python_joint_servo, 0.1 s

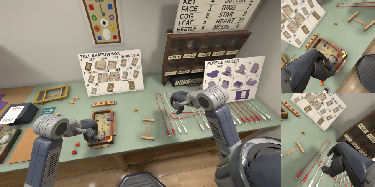R joints 71 36 -64 128 38 -98 12, 409 -247 144, 0 0 -100, 99 14 0, 24, tips 15 19 124, 15 74 125, 7 43 74, -10 40 66, -21 39 59. L joints 67 23 -72 126 31 -107 3, 351 182 79, -25 5 -97, -90 36 25, 11, tips 16 -29 125, 15 -65 126, 6 -44 70, -10 -40 63, -21 -39 58. Torso joints 558. Base. Camera 111 -13 619, 67 -11 -73, -17 -99 0
right.servo_j([1.244, 0.633, -1.109, 2.228, 0.659, -1.718, 0.206])
right.gripper.move(0.024)
right.move_thumb(0.015, 0.019, 0.124)
right.move_index(0.015, 0.074, 0.125)
right.move_middle(0.007, 0.043, 0.074)
right.move_ring(-0.010, 0.040, 0.066)
right.move_little(-0.021, 0.039, 0.059)
left.servo_j([1.173, 0.408, -1.252, 2.203, 0.547, -1.869, 0.056])
left.gripper.move(0.011)
left.move_thumb(0.016, -0.029, 0.125)
left.move_index(0.015, -0.065, 0.126)
left.move_middle(0.006, -0.044, 0.070)
left.move_ring(-0.010, -0.040, 0.063)
left.move_little(-0.021, -0.039, 0.058)
torso.move(0.558)
base.move(0.000, 0.000, 0.000)

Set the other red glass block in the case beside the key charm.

right.servo_j([1.244, 0.633, -1.109, 2.228, 0.658, -1.718, 0.206])
right.move_thumb(0.015, 0.020, 0.124)
right.move_index(0.015, 0.073, 0.125)
left.servo_j([1.350, 0.379, -1.265, 2.209, 0.661, -1.852, -0.206])
left.move_thumb(0.015, -0.028, 0.125)
left.move_index(0.015, -0.065, 0.125)
left.move_middle(0.006, -0.044, 0.071)
left.move_ring(-0.010, -0.040, 0.064)
left.move_little(-0.021, -0.039, 0.059)
